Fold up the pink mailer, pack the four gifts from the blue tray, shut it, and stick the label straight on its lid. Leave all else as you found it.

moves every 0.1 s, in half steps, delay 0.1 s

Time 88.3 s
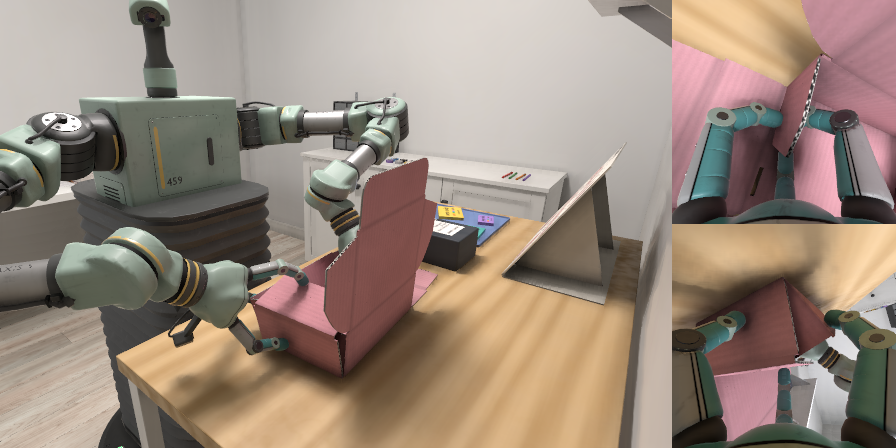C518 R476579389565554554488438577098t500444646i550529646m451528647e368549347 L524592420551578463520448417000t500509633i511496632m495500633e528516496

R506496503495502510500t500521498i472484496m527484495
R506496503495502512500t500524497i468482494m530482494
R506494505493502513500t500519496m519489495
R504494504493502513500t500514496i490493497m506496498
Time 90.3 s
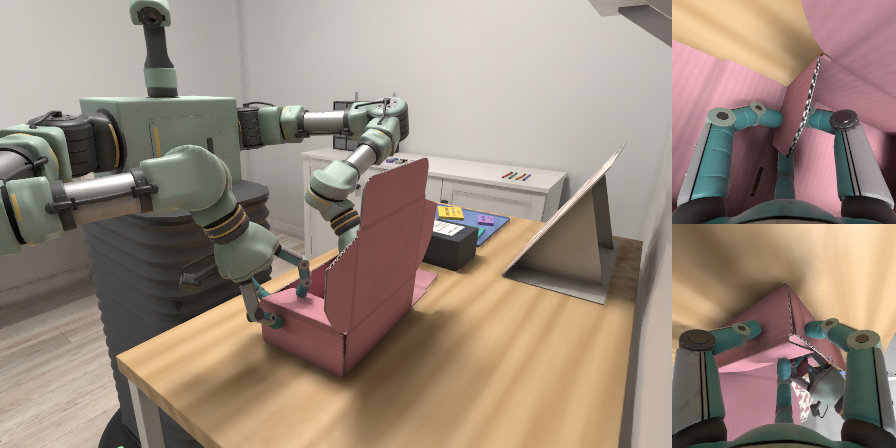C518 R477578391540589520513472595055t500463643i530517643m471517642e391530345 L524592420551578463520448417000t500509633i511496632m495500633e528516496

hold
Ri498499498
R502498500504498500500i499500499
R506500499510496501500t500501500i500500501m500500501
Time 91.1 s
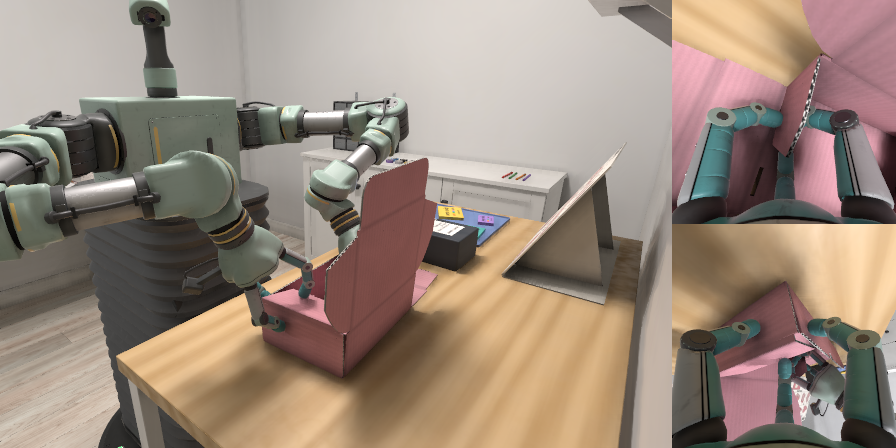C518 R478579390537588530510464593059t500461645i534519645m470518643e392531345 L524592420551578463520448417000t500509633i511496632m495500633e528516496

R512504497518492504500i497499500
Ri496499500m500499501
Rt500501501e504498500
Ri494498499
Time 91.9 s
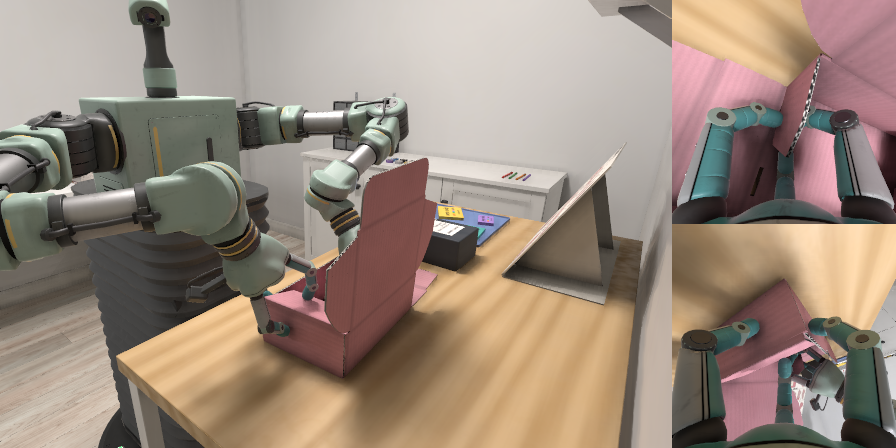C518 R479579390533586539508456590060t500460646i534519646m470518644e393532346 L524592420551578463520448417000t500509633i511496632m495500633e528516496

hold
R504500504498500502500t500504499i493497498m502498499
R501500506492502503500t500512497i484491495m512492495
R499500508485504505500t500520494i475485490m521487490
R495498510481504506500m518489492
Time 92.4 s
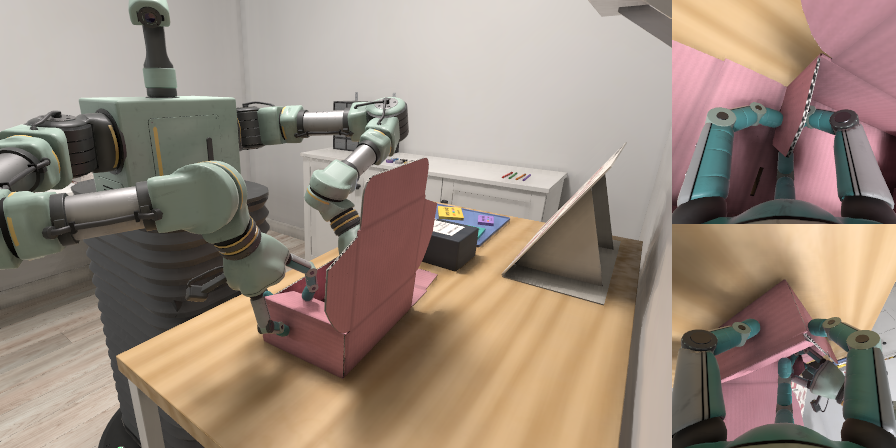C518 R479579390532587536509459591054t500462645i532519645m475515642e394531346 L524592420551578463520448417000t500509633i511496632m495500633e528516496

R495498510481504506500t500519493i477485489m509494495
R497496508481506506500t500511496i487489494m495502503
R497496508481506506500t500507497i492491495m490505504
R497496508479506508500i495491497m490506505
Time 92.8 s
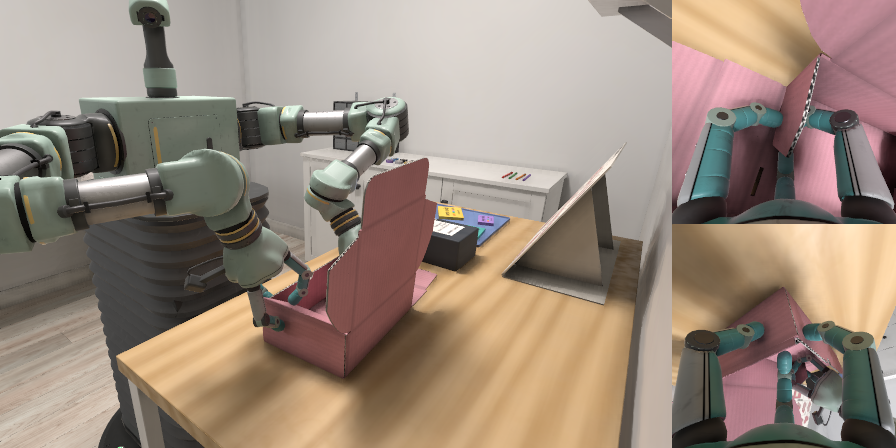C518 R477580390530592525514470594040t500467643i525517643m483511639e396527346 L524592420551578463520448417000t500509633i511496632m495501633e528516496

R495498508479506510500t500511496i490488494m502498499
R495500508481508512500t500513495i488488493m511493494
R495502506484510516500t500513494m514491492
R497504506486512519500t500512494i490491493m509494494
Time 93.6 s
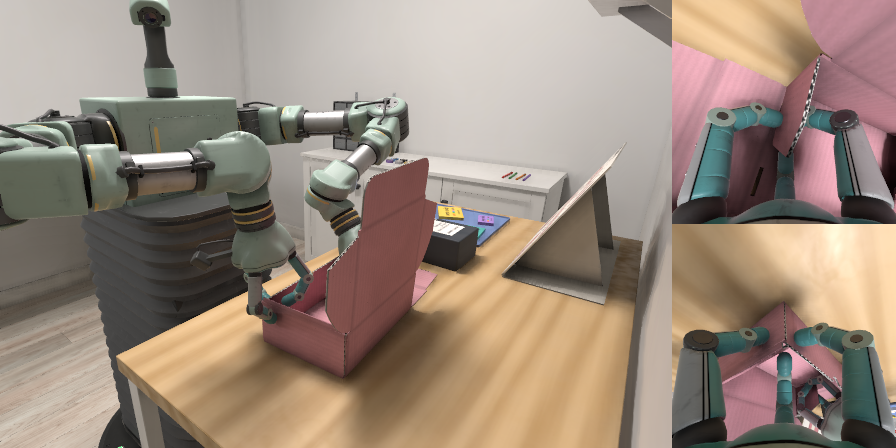C518 R475582391515599505524492597025t500474636i519509633m487508629e408520350 L524592420551578463520448417000t500509633i511496632m495500633e528516495

R487512507494494499500m503497500
R487512507495496493500t500514491i492494495
R489512507497498494500t500510495i495495497m502498500
R491510505498498496500t500507497i501498501m498500502
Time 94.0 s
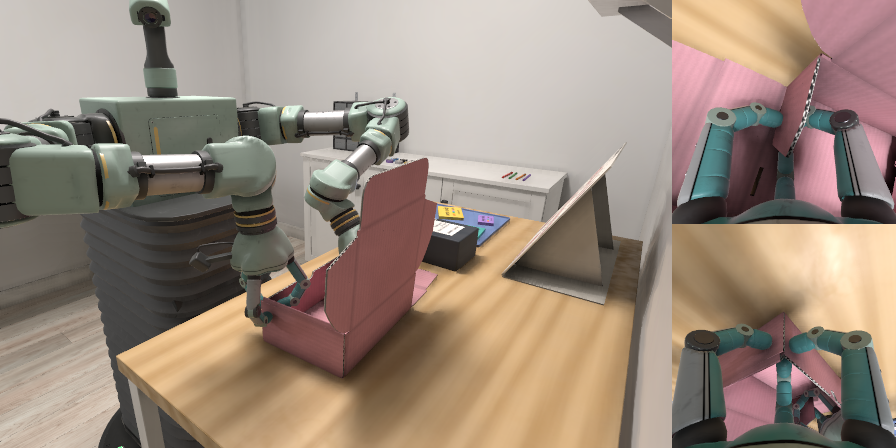C518 R473584391512599501520496598019t500477630i513507628m487508629e408519350 L524592420551578463520448417000t500509633i511496632m495500633e528516496

R495510506t500504498i505501503m496501503
Rt500502499i507503504m494501503
Rt500500501i504505502
Rt500499501i502504501m497500501
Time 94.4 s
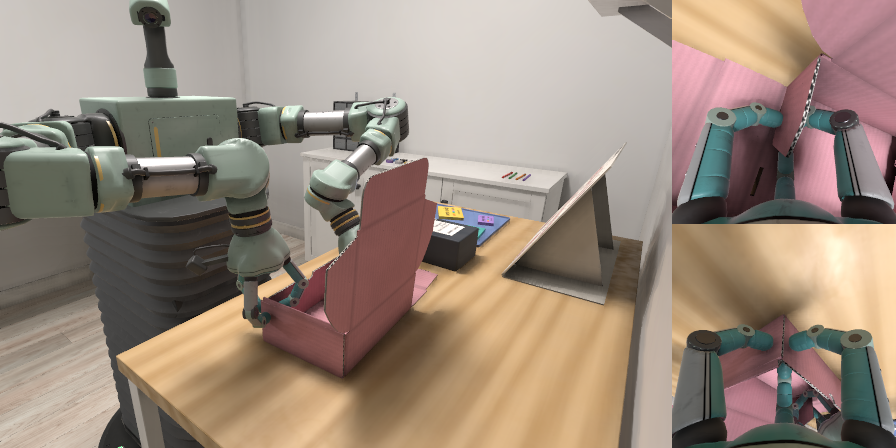C518 R472585391513599501520496598025t500478630i518507630m482510631e408520350 L524592420551578463520448417000t500509633i511496632m495500633e528516496

Rt500499502i501503501m499501501
Rt500499501i502502501m499501501
Rt500499501i502502501
R498500502
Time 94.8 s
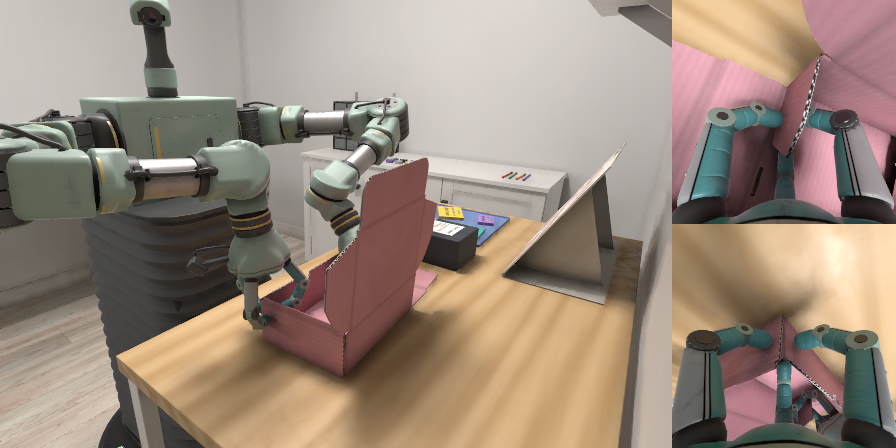C518 R472585392513599501520496598030t500476632i519511631m480512632e408520350 L524592420551578463520448417000t500509633i511496632m495500633e528516496

hold
R496506500494500499500i500499500m502499499
R494512497486502497500m502499499
R490518495480502496500t500502500i498499500m503498499
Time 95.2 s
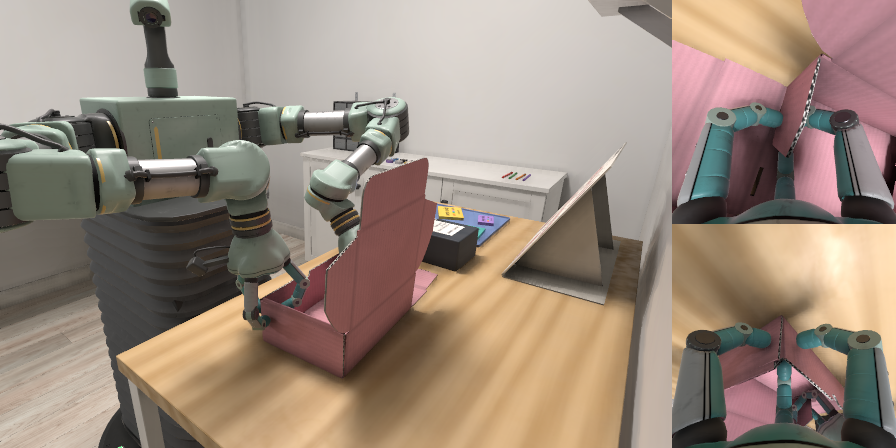C518 R472586392514599499520498598031t500476632i520511632m480512632e408520350 L524592420551578463520448417000t500509633i511496632m495500633e528516496

R490518495478502496500t500504501i498499501m499500501
R490516495484502496500t500505501i497499501
R494510495490502495500i497498501m499499501
R496506496494502495500t500504500i496498500m499498500
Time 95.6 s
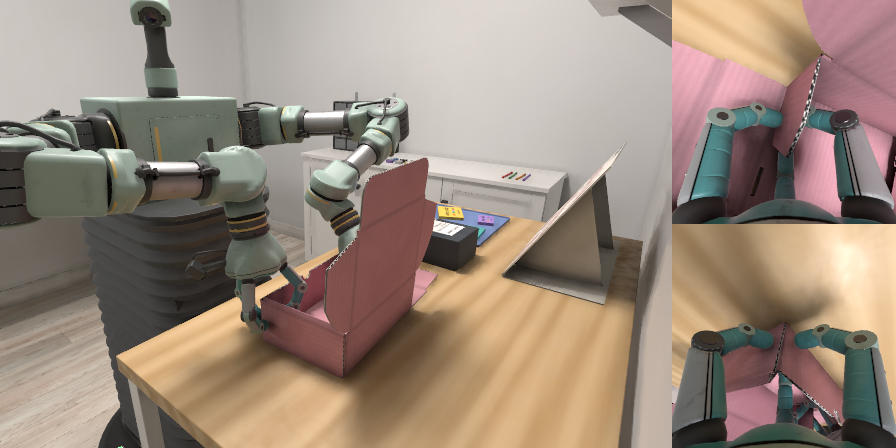C518 R471588391517598488520508598029t500480633i518510632m478515632e410520351 L524592421551578463520448417000t500509633i511496632m495501633e528516495

Rt500504500i496498500
R498506496496500498500i496498500
R498504496496500496500t500498499i496498500m499498500
Ri496497500
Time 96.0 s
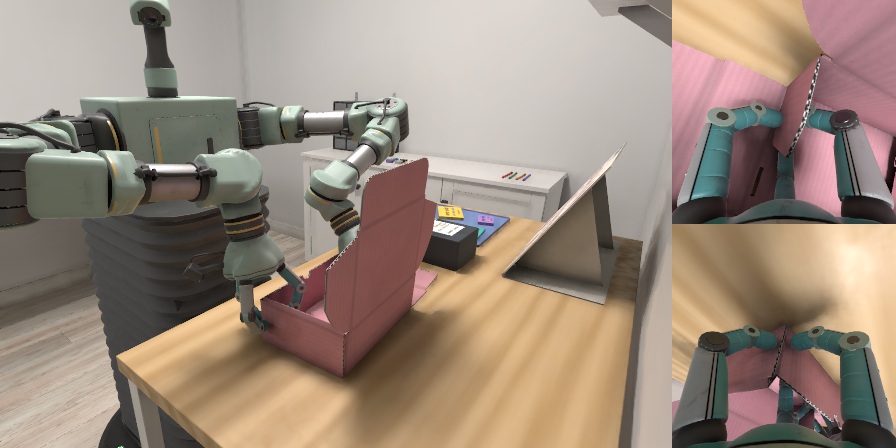C518 R471588391520597486520510597025t500483633i514508633m477517632e409520351 L524592420551578463520448417000t500509633i511496632m495500633e528516495

R498504498496502496500t500498500i496497500m498497501
Ri500500499m498497500
Rt500504498i494497495m505494497
R500502496t500509494i488493490m513490493
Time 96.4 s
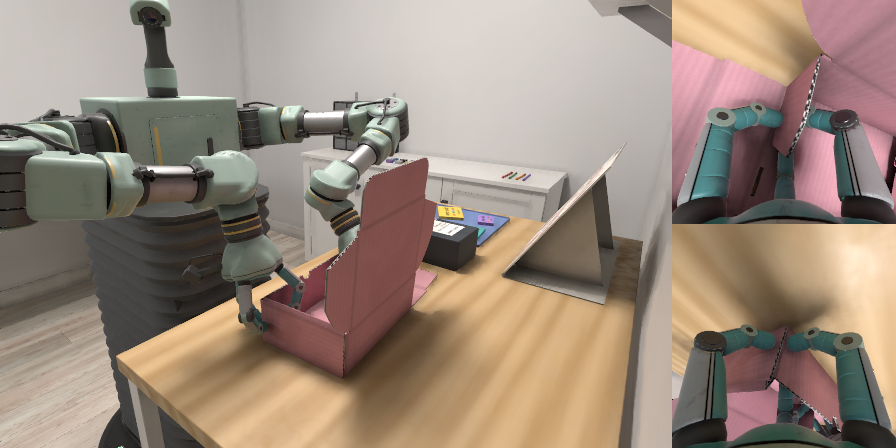C518 R471589391522596484521511597025t500481633i511506632m476517632e409520351 L524592420551578463520448417000t500509633i511496632m495501633e528516495

Rt500513492i483491486m518487489
Rt500511493i484491487
Rm514490491
R502498498
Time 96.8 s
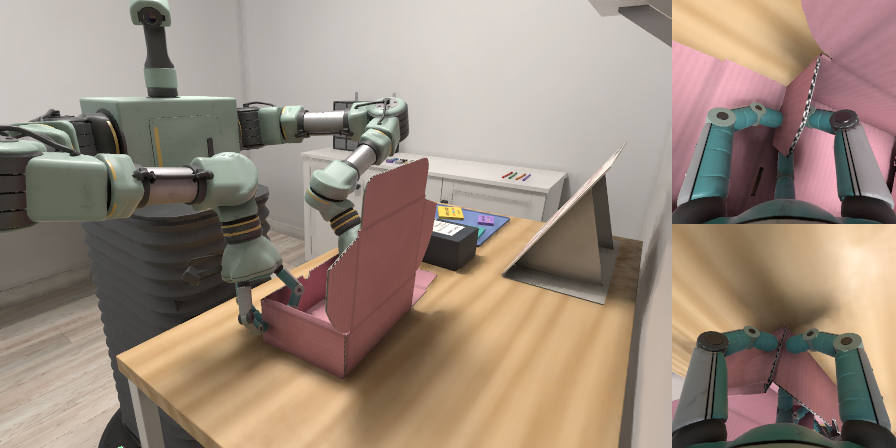C518 R471589391522596484521511597018t500483631i509506631m481514631e409520351 L524592420551578463520448417000t500509633i511496632m495501633e528516495

Ri486490487m511491492
Lt500488492i486506489m515506487
L499516506t500495497i494503496m506502495
L499514506t500501500i501500500m499500500
L499510506t500502500i502499500m498499500
L498506504t500503500i503498500m497497500
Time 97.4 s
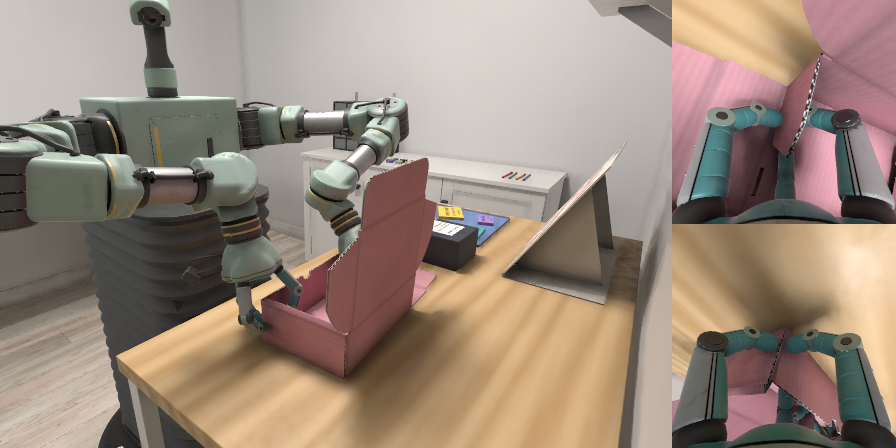C518 R471589390522596484521511597018t500484631i509506631m481514631e409520351 L524592421551578463520448417004t500511633i512496632m495502633e528516496

L498502504t500503500i503497500m495496500
L498500504t500510500i509493500m484488499
Rt500511492i489492490m509491494 L500498504t500509502m482486500
Ri491495493 L500492504t500506501i504496501m482485501
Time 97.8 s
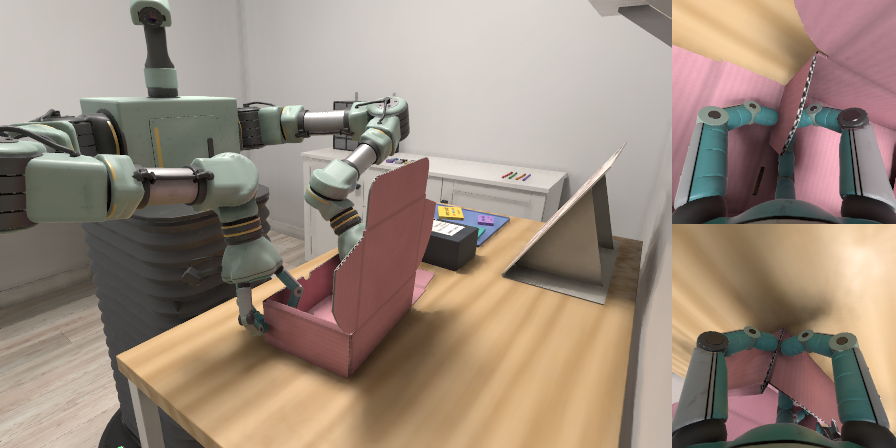C518 R471589390522596484521511597014t500484632i506502628m482513630e409520351 L524592421551578464519448417019t500519633i519491632m489497628e528515496

L495458506i499499500m484485503
L491416509i498500500m487486504
Ri492495494m508490494 L489384509m493492504
Rt500508494i497497498m504492497 L485382508500498500500t500495500i497501500m499500502e488418517
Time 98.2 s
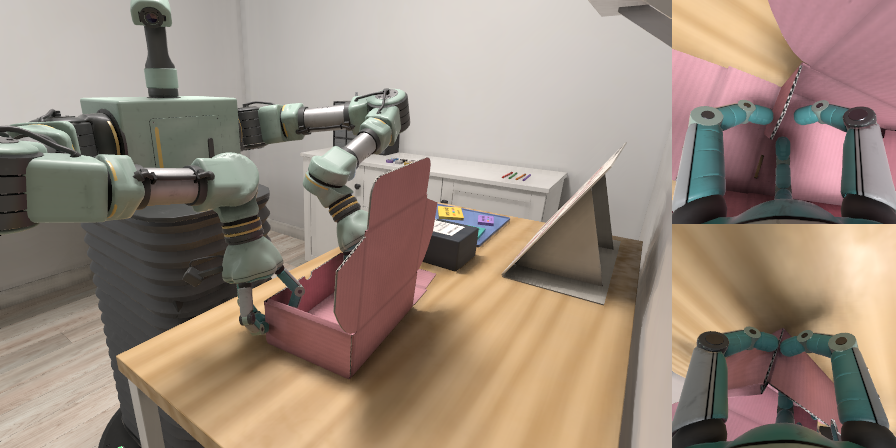C518 R471589390522596484521511597013t500484631i506501628m482513630e409520351 L523580422551578464519449416034t500521633i519489632m474482632e528507498

Ri498498499m503493498 L477414494496482516500t500494500i496502500m502504501
Rt500509493i496497497m505491496 L467450472494460534500i496502500m503504500
Rt500510492i495496496m506490495 L458478457491444547500t500497500i496503500m504504500
Rm507490494 L457488451491440551500t500497500i496503500m505503500
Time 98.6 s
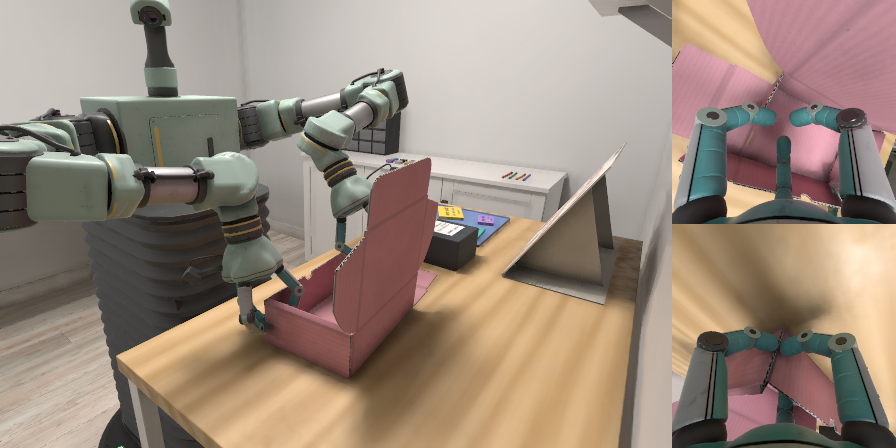C518 R471589390522596484521511597013t500484631i506501628m482513630e409520351 L518569420546583469537450422025t500515633i515491632m476486633e526500497

Rt500511491i494495495m508489493 L457488453491440551500i496502500m505503500
L456486455490440553500t500496500i496502500m505503500
Ri494495496 L454486457488440553500t500496500i496502500m505503500
Rt500512491 L457488453489440551500t500496500i496503500m505503500
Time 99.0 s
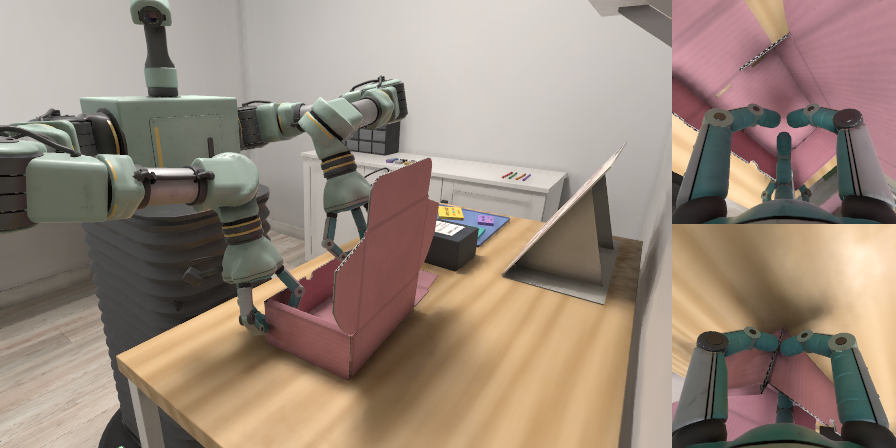C518 R471589390522596484521511597013t500484631i506501628m482513630e409520351 L509567410524594478580467450013t500511633i510494633m482490633e524507487

L453498435492450541500t500495500i496503500m505503500
L447506412495462530500t500495500i496503500m505503500
L441514393498470520500i495502500m505503500
Rt500512490i495495496m507489493 L437516387498474516500t500497499m505503499
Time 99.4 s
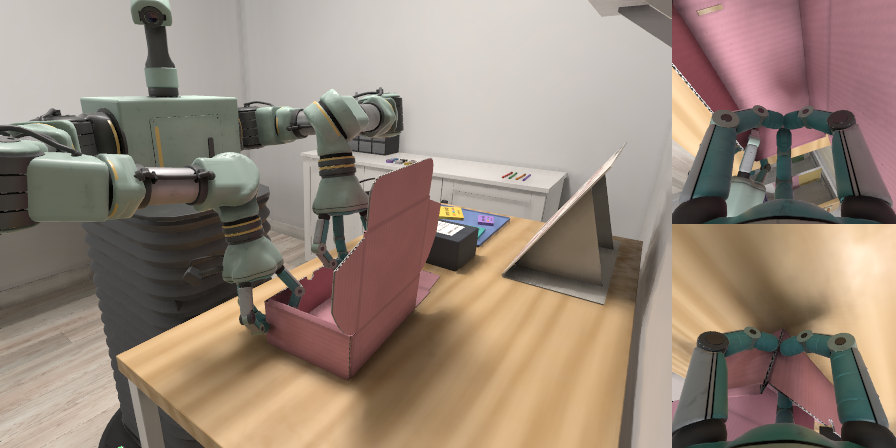C518 R471589390522596484521511597013t500484631i505501628m482512630e409520351 L502568398511597478595484473004t500507634i507496634m487493633e522512479

L439516387498474516500m505503500
Rt500511491i497497498m506490494 L441516393496476516500m505503499
Rt500511491i496497498m507489494 L460510425497482510500m505503500
Rt500512490i496496497m507489493 L480504464m505503499
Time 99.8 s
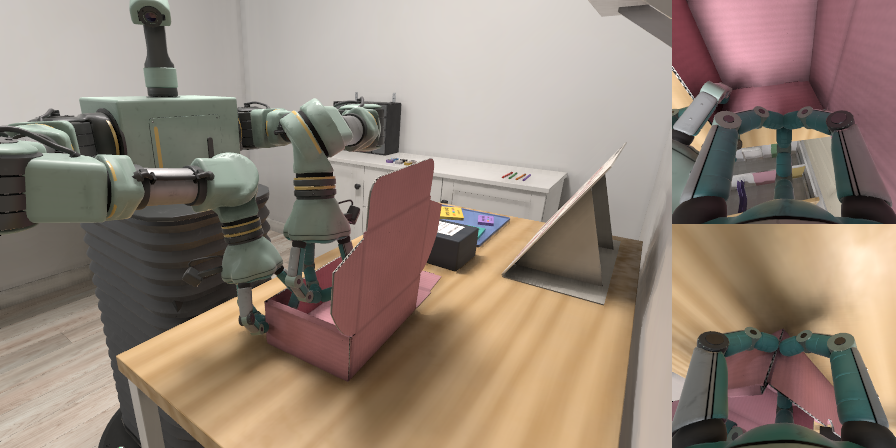C518 R471589390522596484521511597012t500485631i505501628m482512630e409520351 L490571376504598479599494490000t500506634i506495635m492495633e507517457

Lt500496497i495504496m503502497
L500498504498500500500t500495497m503502497
hold
L500500502t500496497
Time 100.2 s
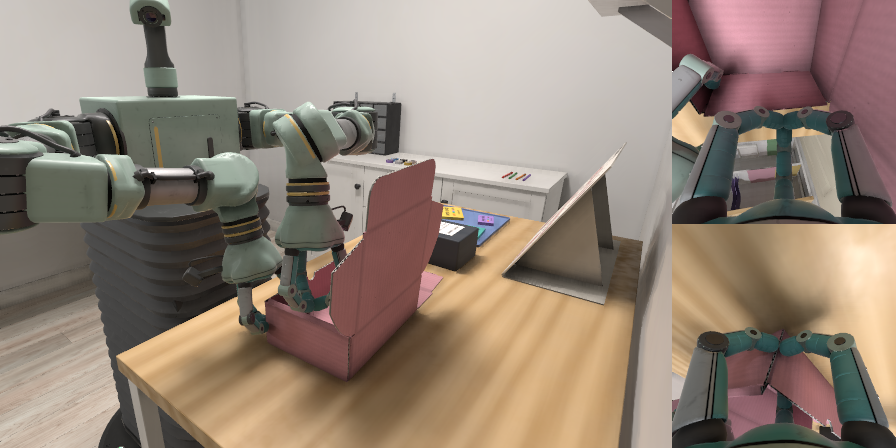C518 R471589390522596484521511597012t500485631i505501628m481512630e409520351 L490572375504598479599494491000t500506634i506496634m492496633e506517456

L504512496i495503496
Rt500512490i497496498m507488493 L509528491498498500500t500497497
L509534493
L504528496
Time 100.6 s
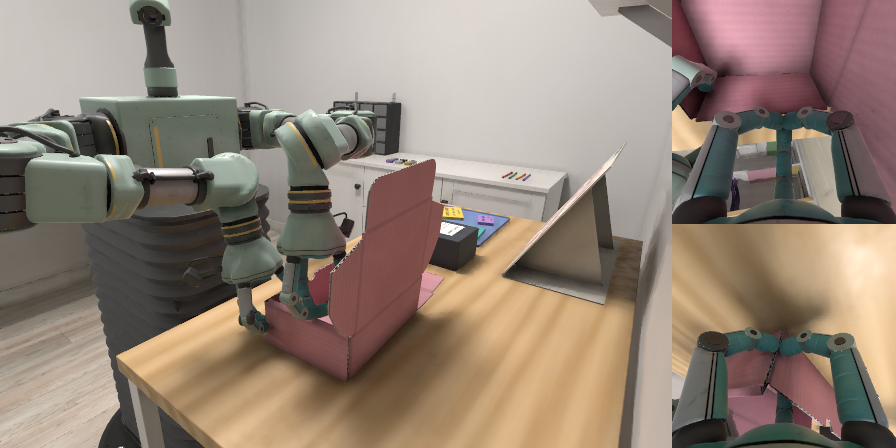C518 R471589390522596484521511597012t500485630i505500629m481511630e409520351 L491575374504598478600494492000t500506633i505495633m492496633e505520455

L502526502i496503497
L502532502
L502532502t500498499i497502498m503501499
Rt500516488i494495498m511488492 Li497502499
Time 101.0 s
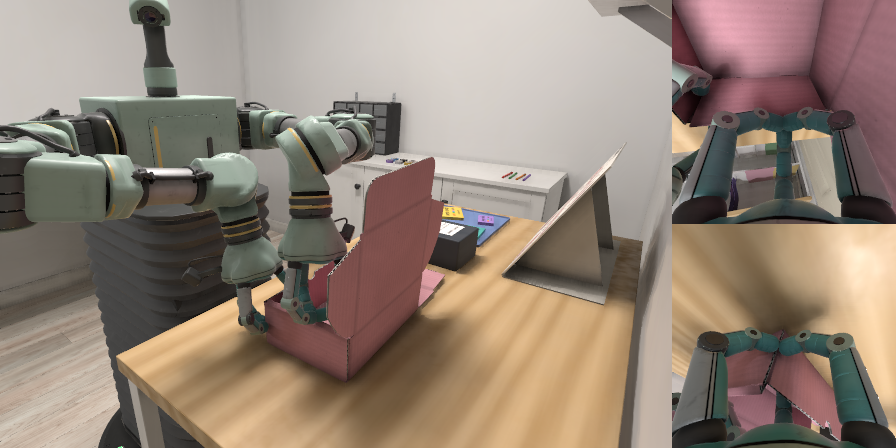C518 R471589390522596484521511597011t500485631i505500629m482509630e409520351 L491576374504597477600494492000t500506631i505495631m493496631e505521455

hold
Lt500499500
Rt500516488i493494496m509493493
Li498501500m502501500
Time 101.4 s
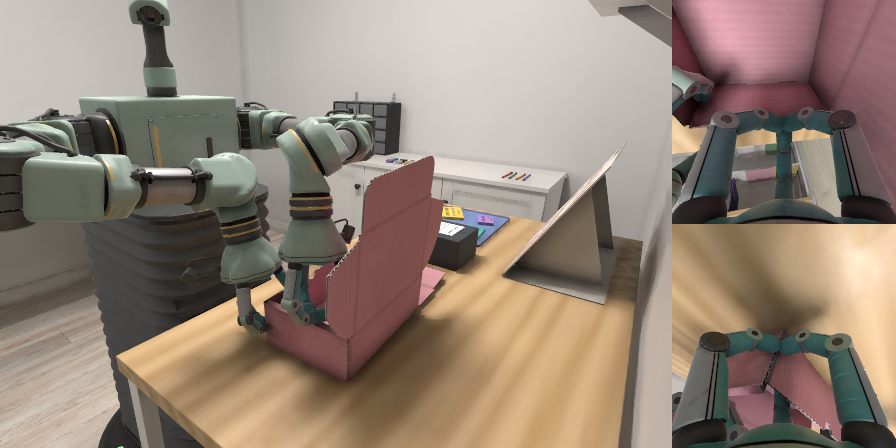C518 R470589390522596484522511597008t500486631i505500630m484505629e409520351 L491576374504597478600494492000t500506631i505495631m493496630e505521455

Ri493493495m508495495
hold
Lt500500501m502500501
Rt500515487i494492494m508496494
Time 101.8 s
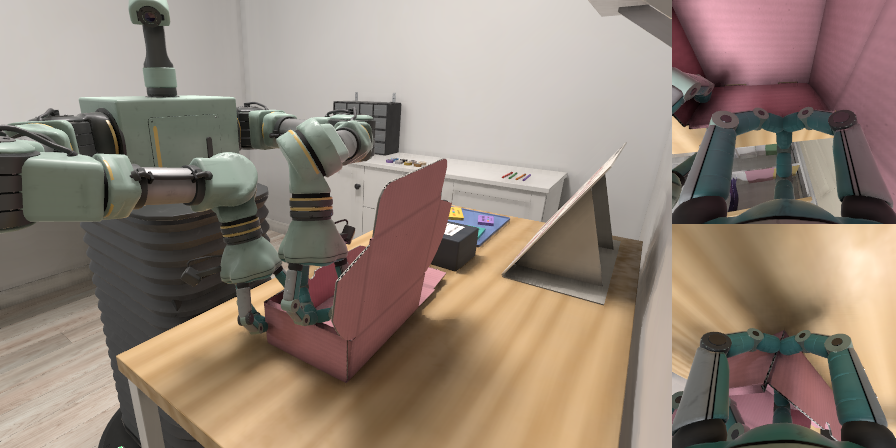C518 R470589390522596484522511597007t500487631i504500631m484505630e409520351 L491576374504597478600494492000t500506630i505495630m493496630e505521455

Li498500501
hold
hold
Ri494491494m509497495 Lt500500501
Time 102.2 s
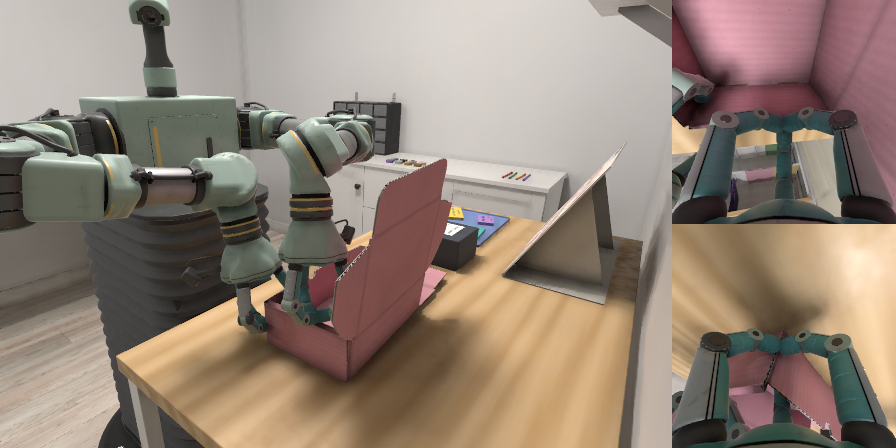C518 R470589390522596484522511597007t500487631i504500631m484505630e409520351 L491576374504597478600494492000t500506630i505495630m493496630e505521455

hold
Li498499501
Lt500501501
Lm501500501
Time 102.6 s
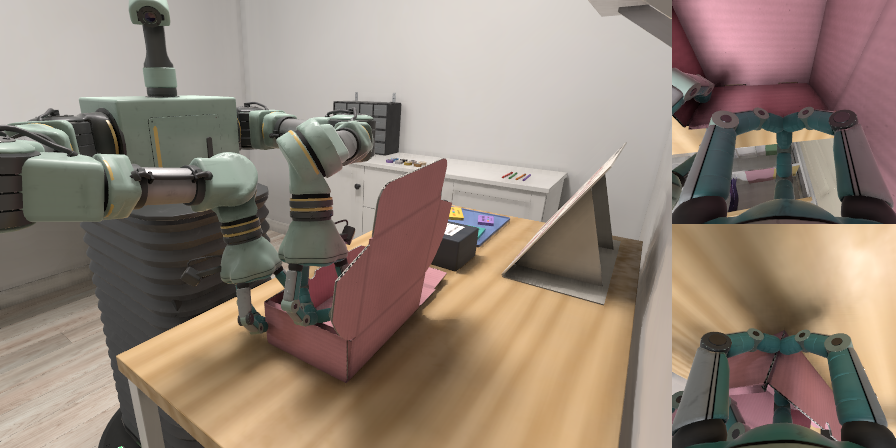C518 R470589390522596484522511597007t500487631i505500631m484505630e409520351 L491576374504597478600494492000t500506630i505495630m493496630e505521455

Ri494491493m509498495 Li499499501
L502530500
Rt500511491i495494495m506499496 L502532500i499498501
Rt500503498i498498499m502499499
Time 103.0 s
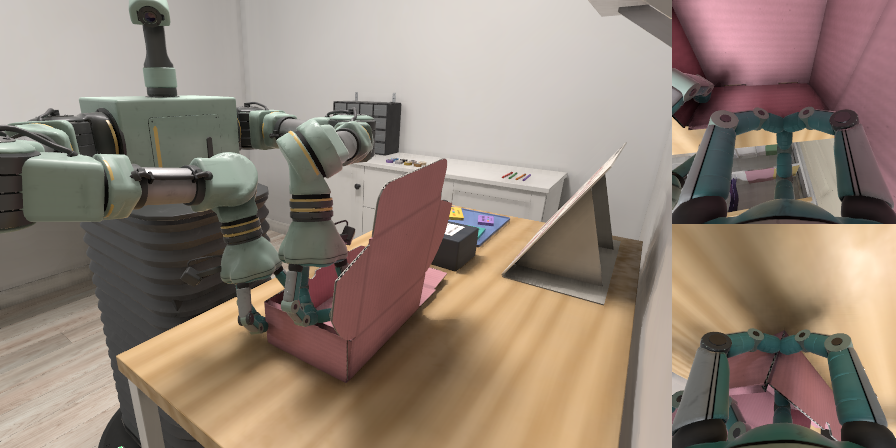C518 R471589390522596484522511597007t500487631i505500631m484506630e409520351 L491577374504597478600494492000t500507629i505495629m492496629e505521455

Rt500499500i500501500m499500500 L500532502t500501502
Rt500498500i501501500m498501500
hold
Ri501501500 Li499498502
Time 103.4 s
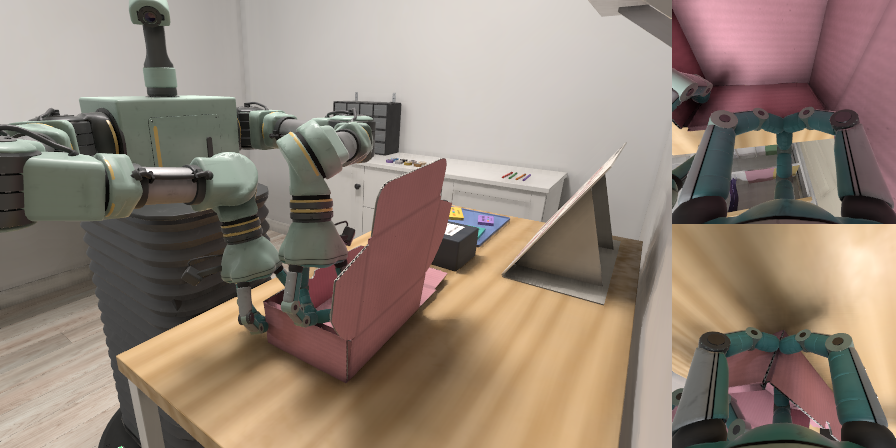C518 R471589390522596484522511597010t500485631i505500631m483505630e409520351 L491577374504597477600494492000t500507629i505495629m492496629e505522455

hold
Rt500501499 L500530500t500502502
hold
Li499497502
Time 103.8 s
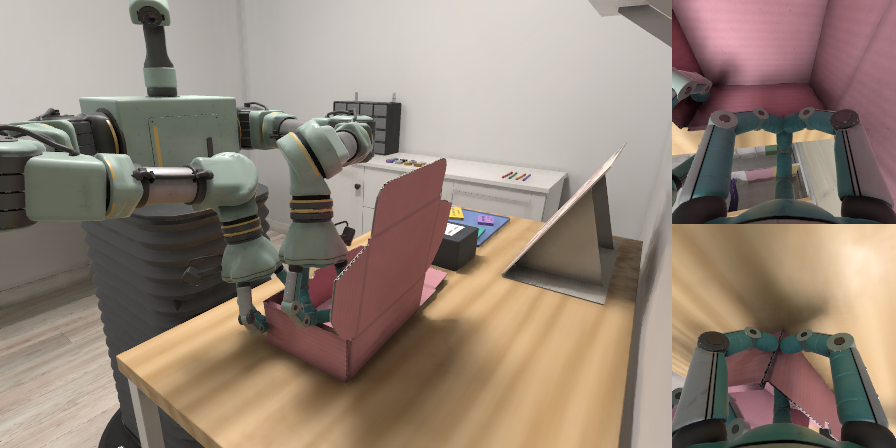C518 R471589390522596484521511597012t500484631i506501631m482506630e409520351 L491577374504597477600494492000t500507629i505496629m492496628e505522455

hold
L502530502
Rt500502499
hold
Rt500502498
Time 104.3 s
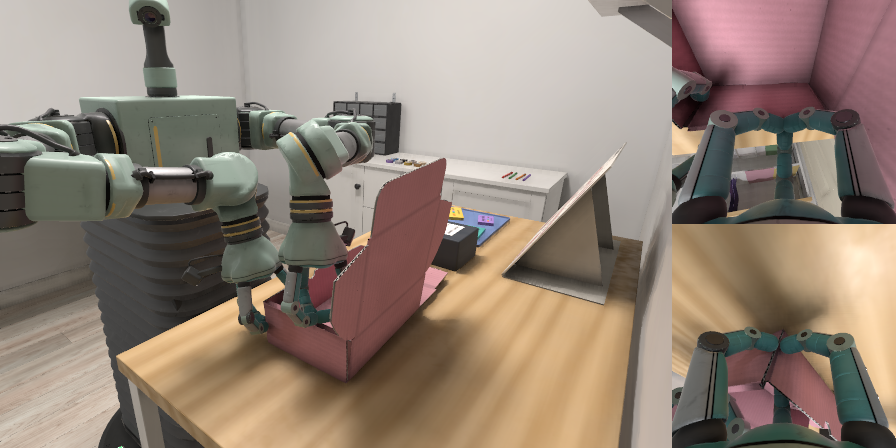C518 R471589390522596484521511597012t500484631i506501631m482506630e409520351 L491577374504597477600494492000t500507628i505496629m492496628e505522455

hold
Lt500502503
hold
hold
hold
hold
Rt500503498
hold
hold
Lm501500503
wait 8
Lm500500503
hold
hold
L500534502
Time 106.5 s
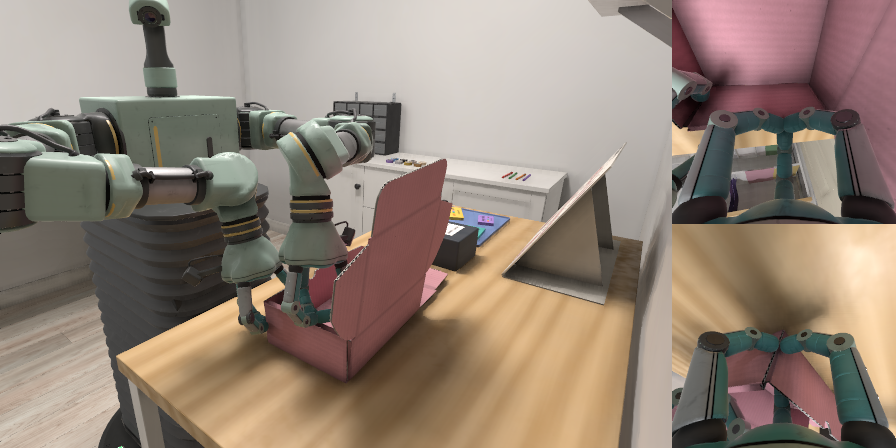C518 R471589390522596484521511597011t500485631i506501631m482506630e409520351 L491577374504597477600494492000t500507628i505496629m492497628e505522455

L500540502
Rt500503498
hold
hold
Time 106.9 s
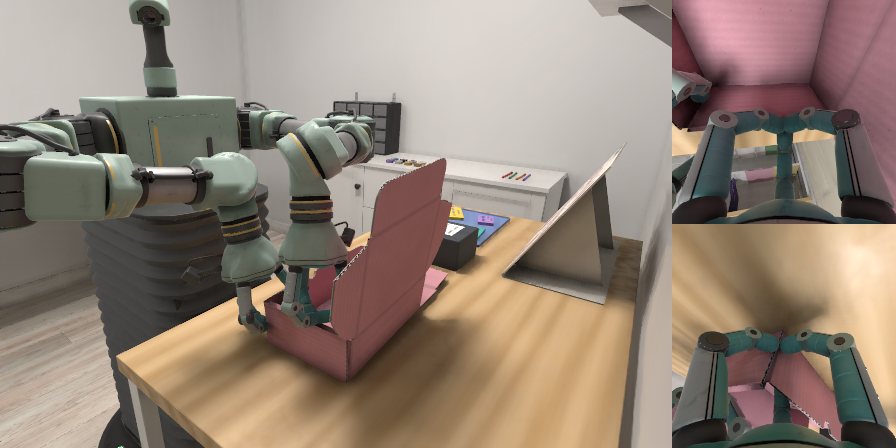C518 R471589390522596484521511597011t500485631i506501631m482506630e409520351 L491577374504597477600494492000t500507628i505496628m492497628e505522455

Rm501500500
Rt500503497
hold
hold
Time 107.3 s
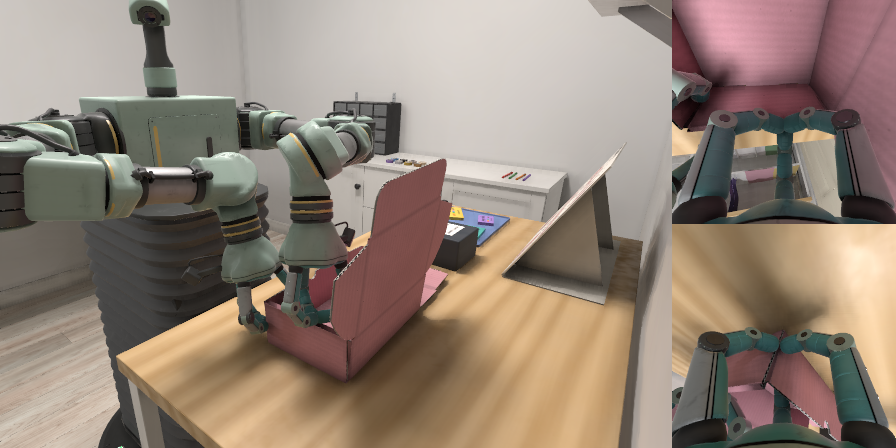C518 R471589390522596484522511597011t500485630i506501631m482506630e409520351 L491577374504597477600494492000t500507628i505496628m492497628e505522455

hold
hold
hold
hold
Rm502500500
Rt500504497
hold
hold
Rm502501499
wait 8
Rm502500499
Rt500503497
Rt500503496
hold
hold
hold
hold
Rt500503498
hold
hold
hold
hold
hold
Rt500504498
hold
hold
hold
Rt500503498m502500498
hold
hold
hold
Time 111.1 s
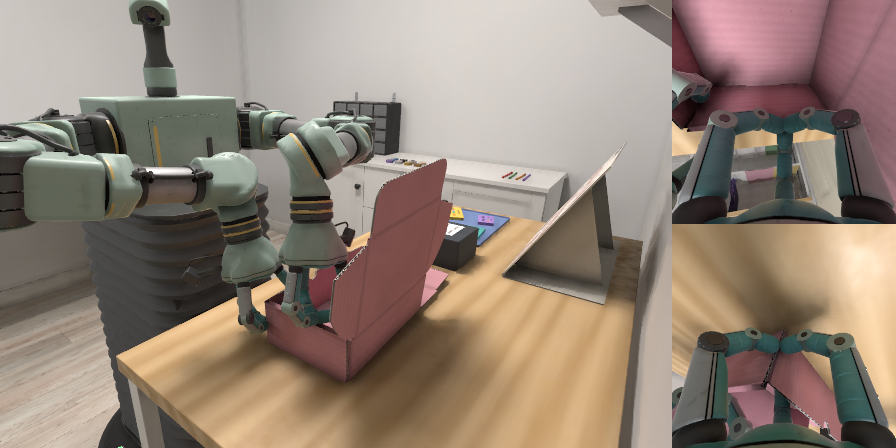C518 R471589390522596484522511597011t500486630i506501631m482506630e409520351 L491577374504597477600494492000t500507628i505496628m492497628e505522455

Rm502499499
hold
hold
Rt500503499
hold
hold
hold
hold
hold
Rm503500499
hold
hold
hold
Rt500502498
hold
hold
hold
hold
hold
hold
Rm502500500
hold
hold
hold
Rm502500499
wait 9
Rm502501499
hold
Rt500498499i505503500m498503499 L500536500
R502500500t500488501i518512501m489510504 L500526500
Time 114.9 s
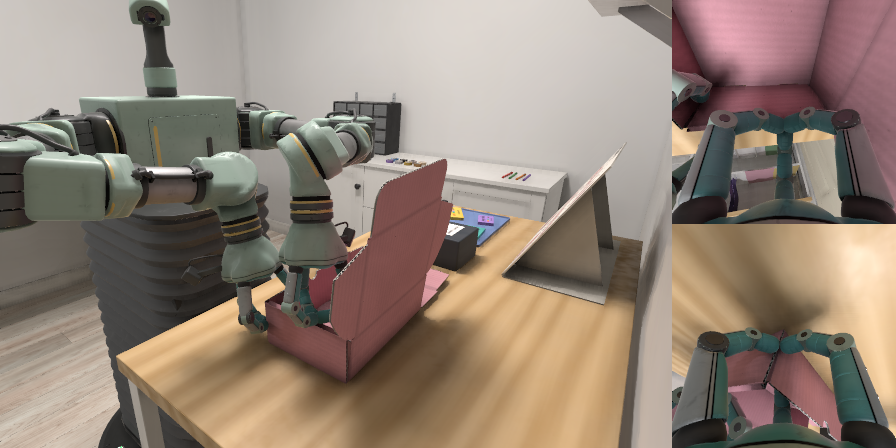C518 R471589390522596484522511597011t500485630i506501631m482506630e409520351 L491577374504597477600494492000t500507628i505496628m492497628e505522455

R502500498t500481503i520513501m484515508 L500514500
R502500496t500485504m484514509 L502500502
R502498496t500493502i508506501m494504503 L500486502500500500500
R500498496t500500501m503498497 L500476502m500500502
